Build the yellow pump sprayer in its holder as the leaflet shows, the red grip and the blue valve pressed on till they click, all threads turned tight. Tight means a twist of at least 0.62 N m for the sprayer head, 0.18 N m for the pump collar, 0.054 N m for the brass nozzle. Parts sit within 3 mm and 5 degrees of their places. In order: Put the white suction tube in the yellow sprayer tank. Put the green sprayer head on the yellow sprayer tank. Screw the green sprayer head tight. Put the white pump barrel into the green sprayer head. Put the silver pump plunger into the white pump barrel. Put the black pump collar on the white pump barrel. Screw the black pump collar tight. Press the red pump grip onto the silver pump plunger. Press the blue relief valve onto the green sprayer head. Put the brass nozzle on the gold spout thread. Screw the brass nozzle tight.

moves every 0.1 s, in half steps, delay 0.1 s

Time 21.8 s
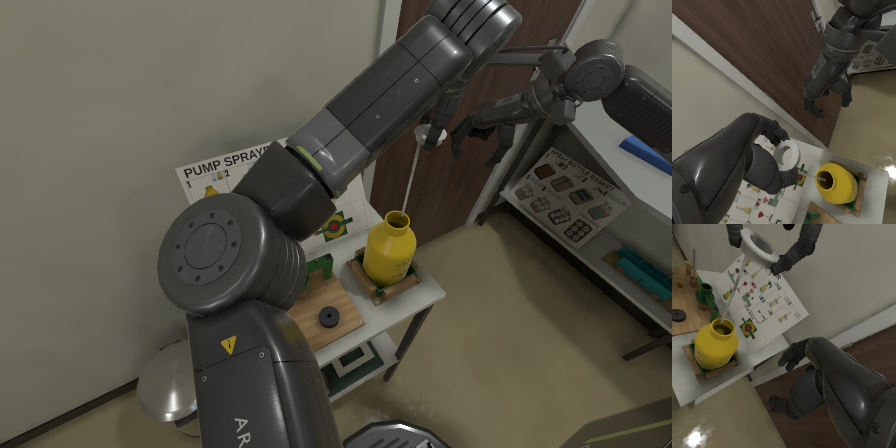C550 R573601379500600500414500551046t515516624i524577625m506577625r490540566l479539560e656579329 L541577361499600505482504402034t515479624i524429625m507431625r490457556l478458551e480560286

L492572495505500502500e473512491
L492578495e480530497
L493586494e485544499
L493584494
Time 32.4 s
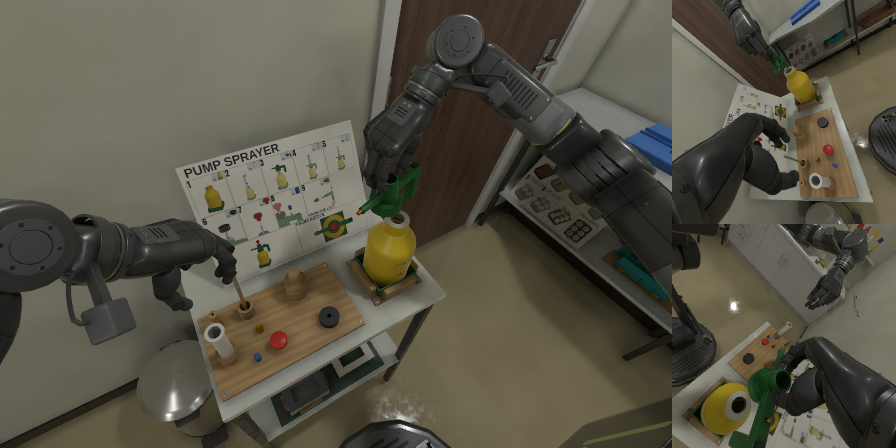C550 R530597357499600501425500434028t515525624i524568625m507568625r490543556l478542551e607580346 L458601303501600500435500424044t515483624i524424625m506424625r490460566l478461559e428577215

R540544511
R516546503
R504534499
R501516497
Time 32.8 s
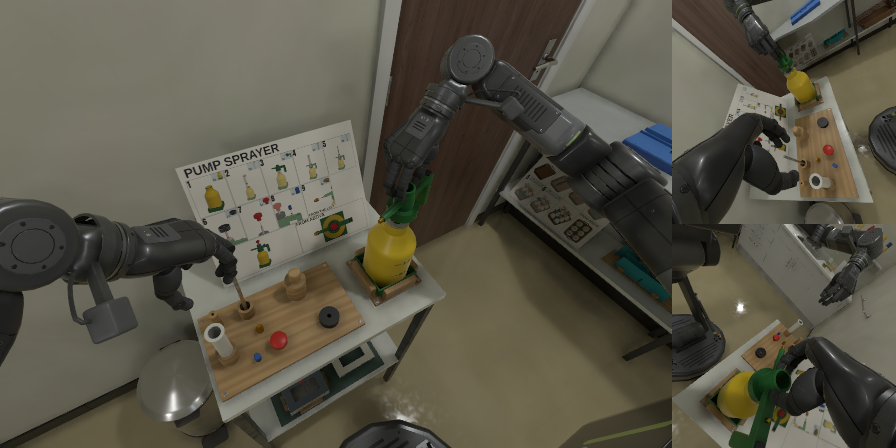C550 R537606359500600500427500432028t515525624i524568625m507568625r490543556l478542551e615586345 L459601304500600500435500424044t515483624i524424625m506424625r490460566l478461559e428577215

hold
hold
R506506500505500507500
R506514500509502512500
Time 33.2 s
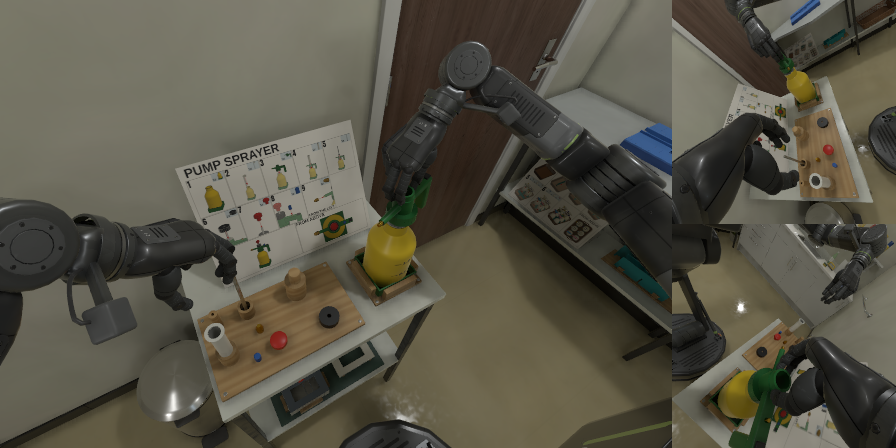C550 R537607359498600501427500431028t515525624i524568625m507568625r490543556l478542551e616586345 L458601303500600500435500424044t515483624i524424625m506424625r490460566l478461559e428577215

R506518500506502511500 L504498499
R504516499504502505500
R504516499
R502516499501500502500
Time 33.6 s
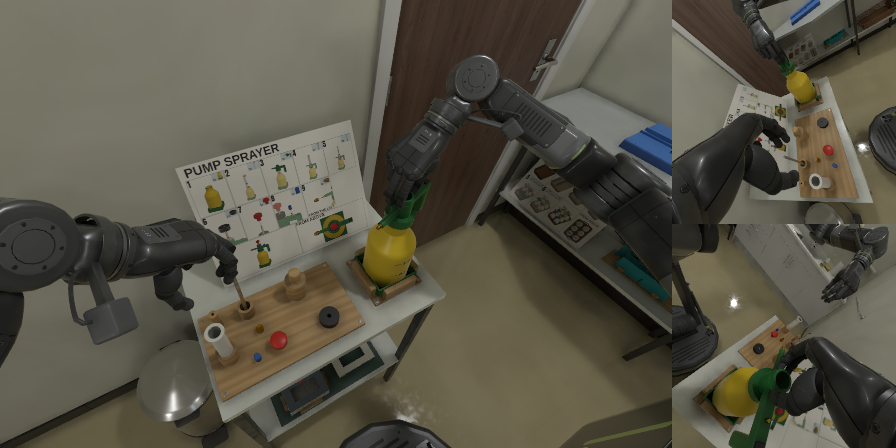C550 R537610359493600505426498433028t515524624i524567625m507568625r490543556l478542551e619589344 L459601303500600500435500424044t515483624i524424625m506424625r490460566l478461559e428577215

R500514500500500500500
R502512499499504498500i499491498m499491497
R500512500499522498500
R500512500499548498500
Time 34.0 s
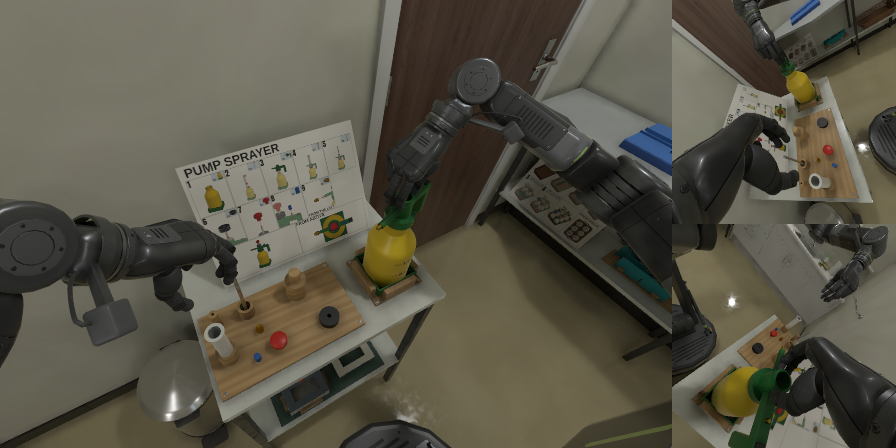C550 R537611359493600505425498434028t515524624i524567625m506568625r490543556l478542551e620590343 L459601303500600500435500424044t515483624i524424625m506424625r490460566l478461559e428577215

R501514497499578498500e561500486
R501506497500598500500
R504504499500606500500
R502504499500604500500e524500491
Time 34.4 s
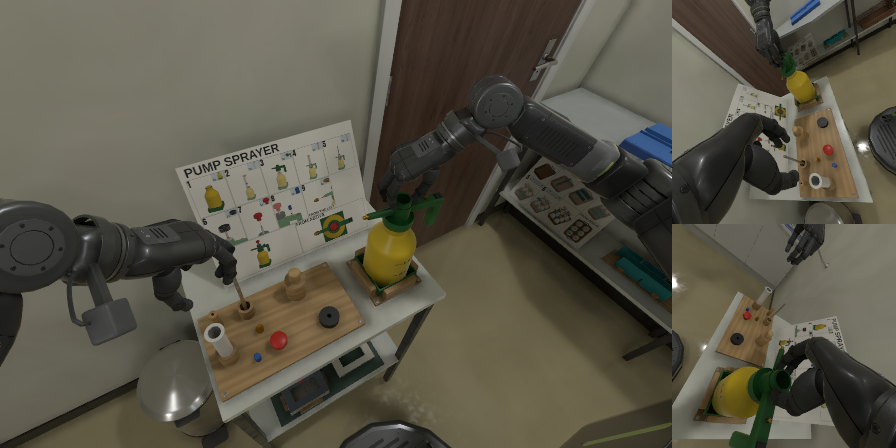C550 R537612359497600508401498485028t515525624i524567625m506569625r490543556l478542551e630590341 L459601303501600500435500424044t515483624i524424625m506424625r490460566l478461559e428577215

R500504500500604500500
R500504500499604498500
R500504500499608498500
R501504502499614498500
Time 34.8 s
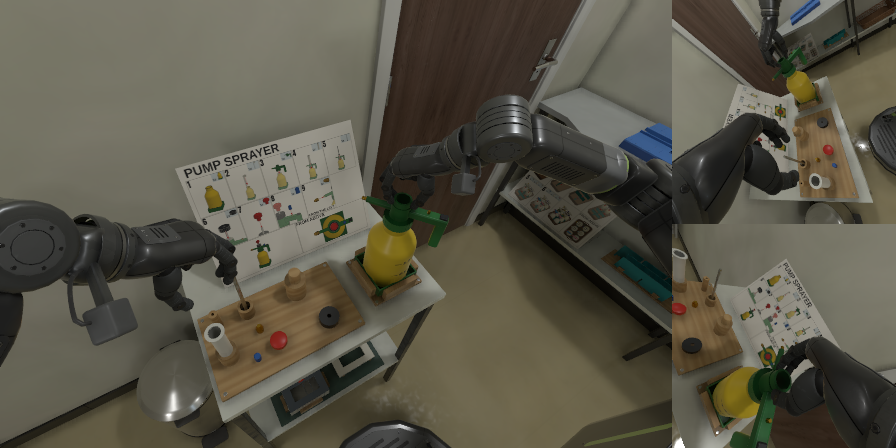C550 R537612359503600507417498556028t515525624i524567625m506569625r490543556l478542551e632589341 L459601303500600500435500424044t515483624i524424625m506424625r490460566l478461559e428576215

R501504502501616497500
R501504502501618497500e399476520
R501504502499614498500e406436517
R501506502499610498500e415388512
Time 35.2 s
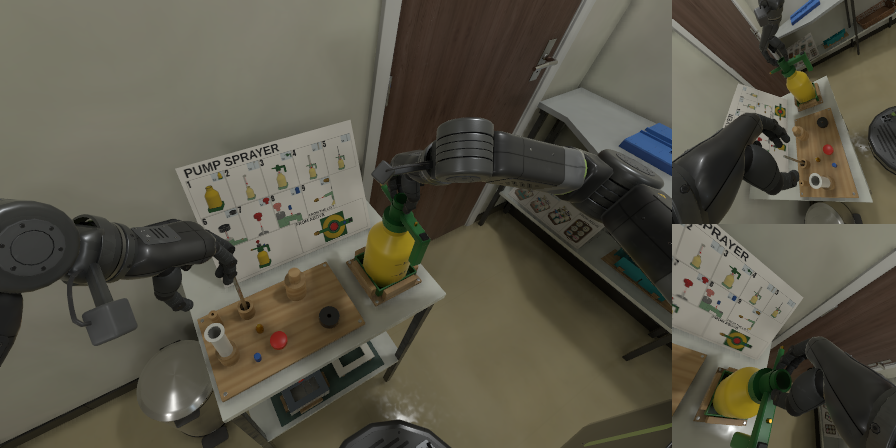C550 R536612359507600503485498599028t514525624i524567625m506569625r490543556l478542551e615588344 L459601303500600500435500424044t515483624i524424625m506424625r490460566l478461559e428577215

R503506501499606498500t504521494e423366500 Le499498498
R505504502499610498500e419372487
R505504502499614498500e417398477
R506504504499618498500e419424472
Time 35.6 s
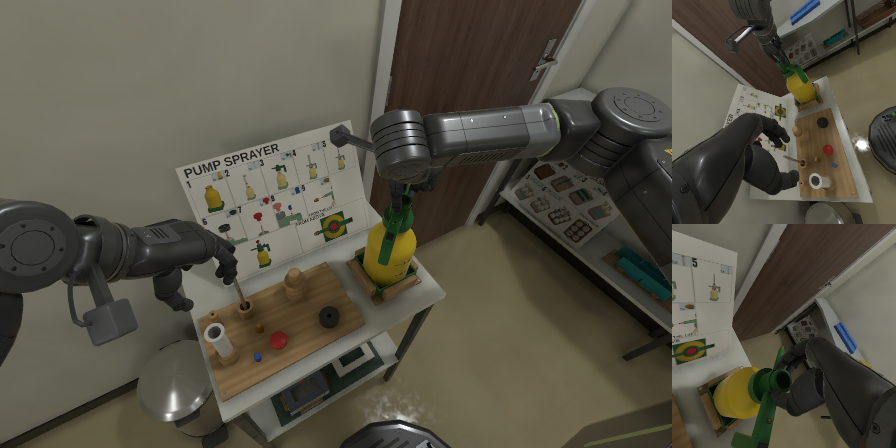C550 R536612359507600497558498582028t514525624i524567625m506569625r490543556l478542551e599563345 L459601303500600500435500424044t515483624i524424625m506424625r490460566l478461559e428576215

R505504502499614498500e428446471
R505504502500592500500e449470478
R505502502500566500500t505521494e467488486
R504502501498536501500
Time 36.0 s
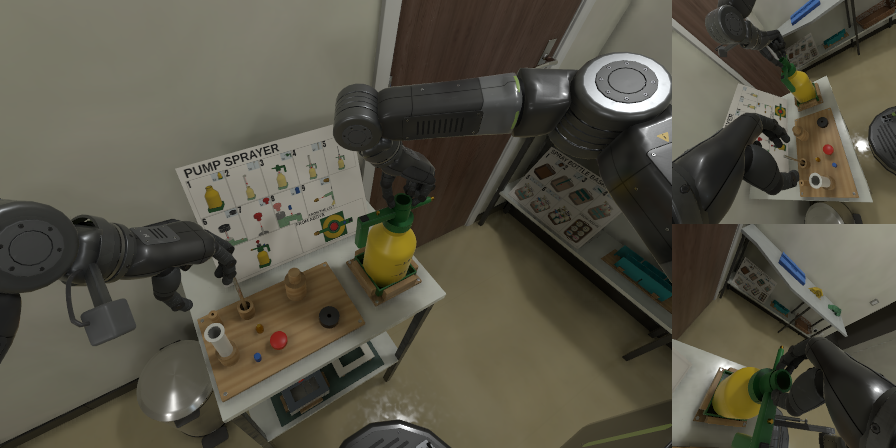C550 R536613360504600493597498523028t514525624i524567625m506569625r490543556l478542551e585551340 L458601303500600500435500424044t515483624i524424625m506424625r490460566l478461559e428576215

hold
hold
hold
Rt504515496i499493498m500493498e497494497
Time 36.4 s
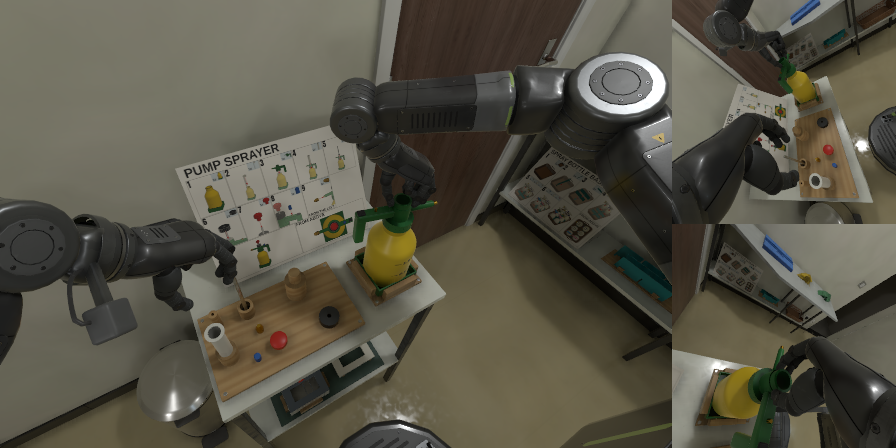C550 R536613359503600492599498513028t514525624i524567625m506569625r490543556l478542551e583551339 L459601303500600500435500424044t515483624i524424625m506424625r490460566l478461559e428576215

R503504501503500501500t501504499i500498499m500498499
R503504501503498501500t500499500i500501500m500501500
R504502499503494501500t500499500i500501500m500502500e499492498
R504500499508476504500t500498500i500502500m500502500e514480497
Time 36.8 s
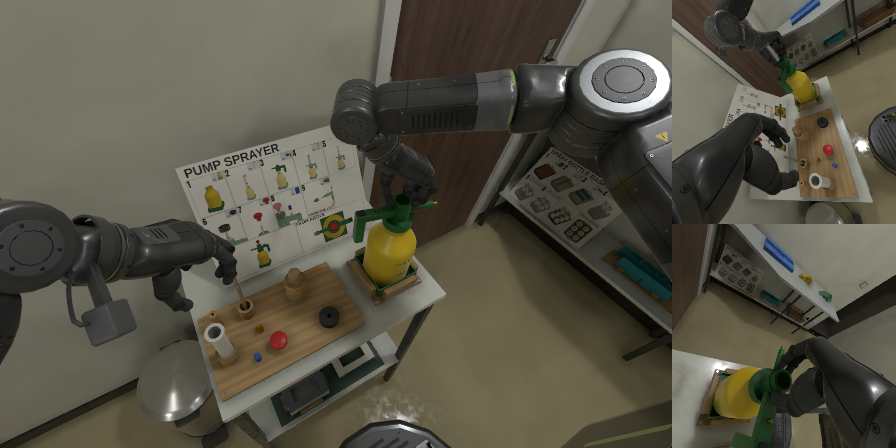C550 R536613360503600493599498515031t514523624i524568625m506570625r490543556l478542551e583550339 L459601303500600500435500424044t515483624i524424625m506424625r490460566l478461559e428576215

R505498496513454506500t500498500i500503500m500502500
R504498494509424507500t500495500i500506500m500505500r500499502l500499501
R504498494503398503500t500495500r500498504e558470502
R506496498501386502500m500502500r500499503l501498505
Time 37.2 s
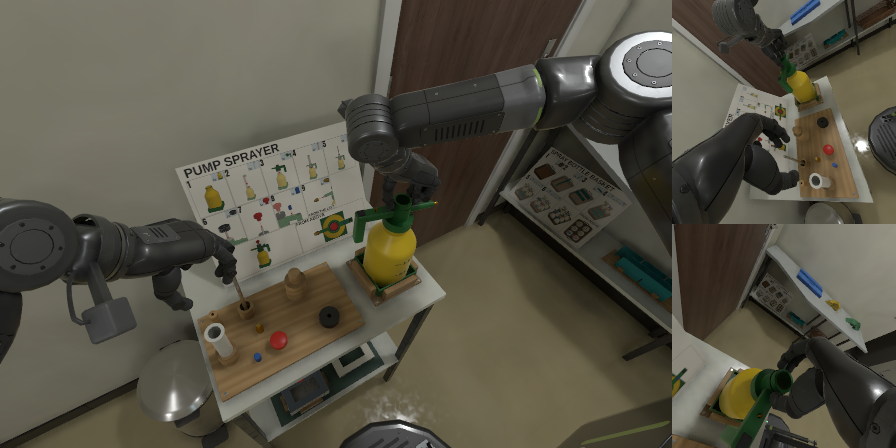C550 R537613359500600500579500561041t514518624i524574625m506575625r490542558l478541552e592543339 L459601303501600500435500424044t515483624i524424625m506424625r490460566l478461559e428576215

R504496499500384500500t501499500r500499506e584480503
R504498499500386500500t501501500
R504498499500386500500r500500503l500500502e603502501
R504498499501384502500r500500502l500500502
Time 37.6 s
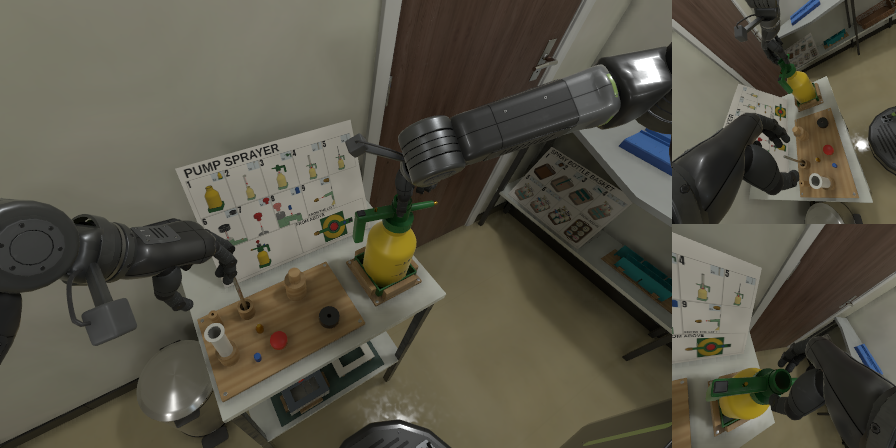C550 R537613359501600500507500600042t515518624i524575625m506575625r490541563l479539557e611541339 L459601303501600500435500424044t515483624i524424625m506424625r490460566l478461559e428576215

R504498499501386502500r500500502e609526494
R504498501500392500500l500500502
R504498501498400501500
R503498501499410503500e559528491
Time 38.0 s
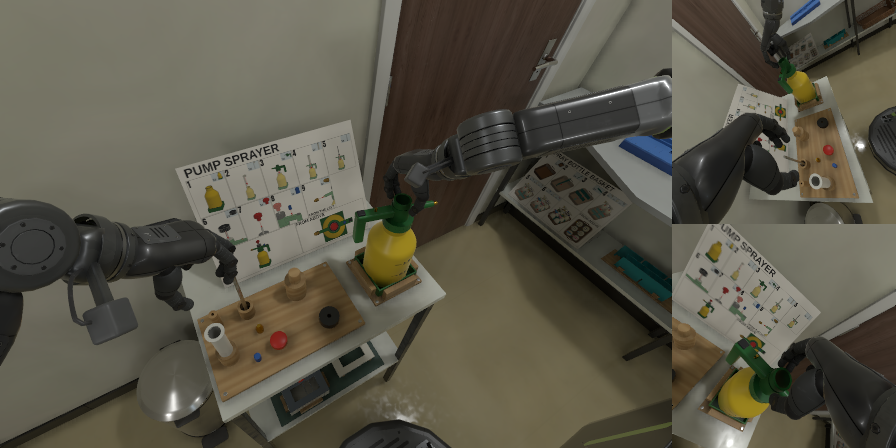C550 R537613359501600501441500581042t515518624i524575625m506575625r490541565l478539559e627545339 L459601303500600500435500424044t515483624i524424625m506424625r490460566l478461559e428576215

R503498501499418503500
R501498504499424503500r500499501
R501498504498426501500
R501498502500426500500e499562515
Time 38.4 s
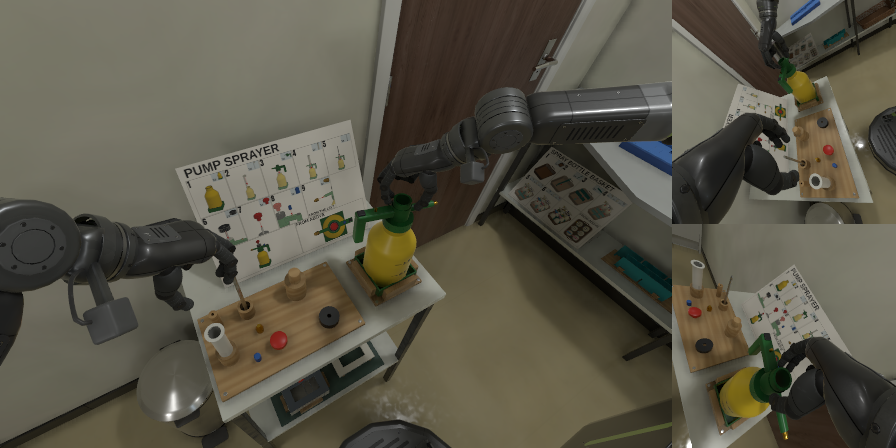C550 R537613359500600500406500534042t515518624i524575625m506575625r490540566l478539559e636551338 L459601303500600500435500424044t515483624i524424625m506424625r490460566l478461559e428576215

R502498499501424502500e494582519
R502500499498414501500e472588523 Le500496500
R503498501500402500500e445572524
R502500499500402500500
